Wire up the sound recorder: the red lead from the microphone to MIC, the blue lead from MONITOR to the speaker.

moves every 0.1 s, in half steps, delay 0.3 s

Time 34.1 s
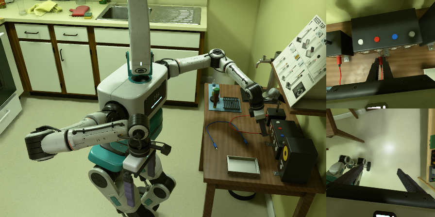C535 R484705422500600500456500410128e411655422 L632749550536593496488501401014e573676618

L514500499499500497500
L514500499
L514500499
L517500498
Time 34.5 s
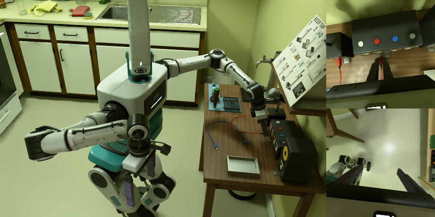C535 R484705422500600500456500410128e411655422 L634749549536593496488500401014e573677617

L520500498
L523498497
L524498498
L523498497
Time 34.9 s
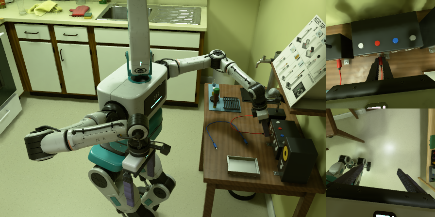C535 R483705422500600500456500410128e411655422 L636750549535593496488501401014e574677616

L522498499
L520498498
L523498497
hold
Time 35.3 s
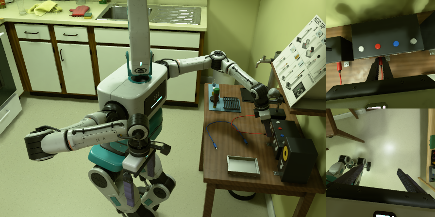C535 R483705422500600500456500410128e411655422 L638750549535594496488500401014e574677614

hold
L513498498
L504500500
L500500500
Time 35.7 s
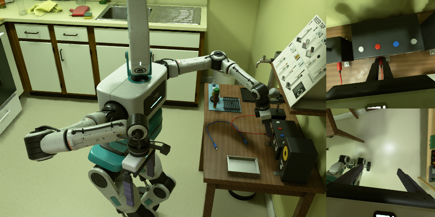C535 R483705422500600500456500410128e411655422 L638750549534594497488501401014e574677613

L496500500
hold
hold
L496500500499500502519
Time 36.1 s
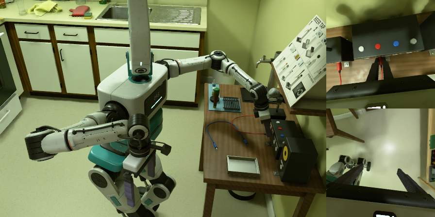C535 R484705422500600500456500410128e411655422 L638750549537593496488500401014e574677615

hold
hold
L495500501502500501500
hold
L500500500
